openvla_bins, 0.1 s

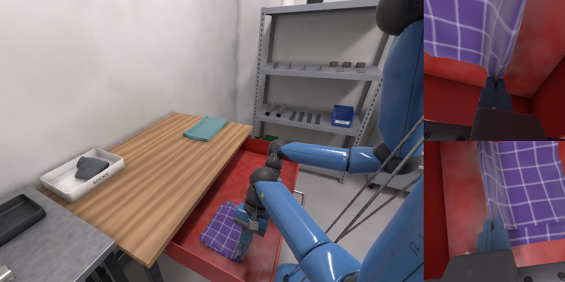R 179 244 714, -31 95 0, -88 -29 39, 3. L 98 323 589, -21 95 24, 88 29 -38, 3. Base. Camera 1361, -4 -86 -50

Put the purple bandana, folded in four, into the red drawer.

134 136 130 123 132 121 6 134 137 130 124 133 121 4 128 128 128
